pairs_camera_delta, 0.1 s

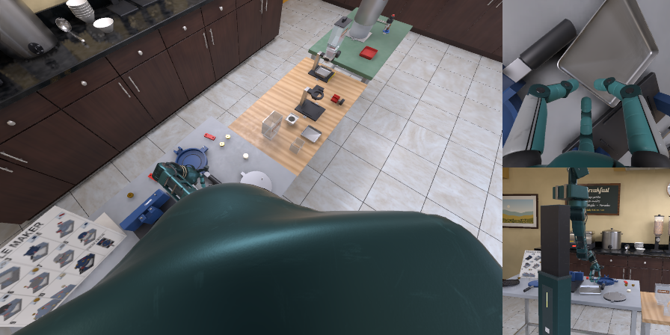R -255 113 852, 28 64 72, -26 77 -58, 29, tips 0 -23 153, 20 11 153, -19 11 152. Base. Camera 885, 0 -43 -90

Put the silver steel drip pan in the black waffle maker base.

position x=-27 y=+9 z=-3 rotation rx=+0.0 ry=-6.9 rz=-13.3 thumb thumb_x=+0 thumb_y=-1 thumb_z=+0 index index_x=+0 index_y=+0 index_z=+0 middle middle_x=+0 middle_y=+1 middle_z=+0 | base forward=+0 left=+0 turn_left=+0.0
